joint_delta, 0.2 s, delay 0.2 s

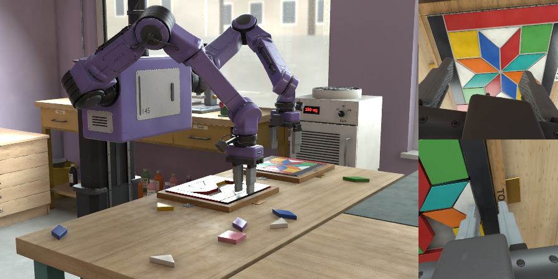R joints 128 -4 37 98 -28 -49 -17, 452 -10 39, 0 0 -100, 100 -1 0, 29. L joints 169 53 -6 129 -51 -64 -55, 377 346 91, 0 0 -100, -96 27 0, 94. Torso joints 766. Base. Camera 1298 -1292 445, -59 79 -17, 80 60 -1

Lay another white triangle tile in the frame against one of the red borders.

R470568487410524411412516 L498500502499501500500500 B500500500
